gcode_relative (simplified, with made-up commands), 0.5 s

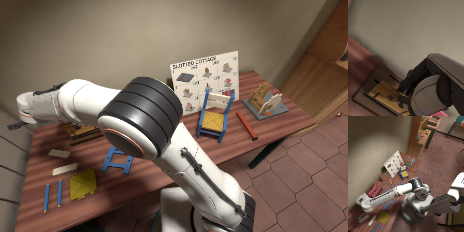R 504 556 139, 8 -6 -99, 95 30 6, 0, tips 21 55 176, 35 75 178, 9 77 177, -15 60 80, -31 59 72. Base. Camera 17 151 726, 63 -7 -78, -10 -99 0

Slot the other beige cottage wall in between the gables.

G91 G1 X29.4 Y-38.0 Z69.4 A6.6 B-3.9 C-4.7 S0.0
